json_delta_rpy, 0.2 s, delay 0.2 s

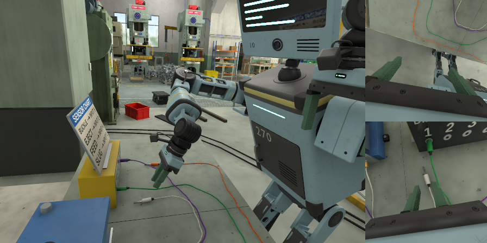R 540 -20 942, 50 1 -87, 1 -100 -1, 28. L 273 335 1240, 0 0 -100, 0 -100 0, 110. Base. Camera 649 602 1374, -28 -91 -32, -96 28 5

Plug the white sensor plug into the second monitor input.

{"right": {"position": {"x": 11.2, "y": -0.8, "z": -23.9}, "rotation": {"roll": 0.2, "pitch": 0.2, "yaw": 2.2}}}
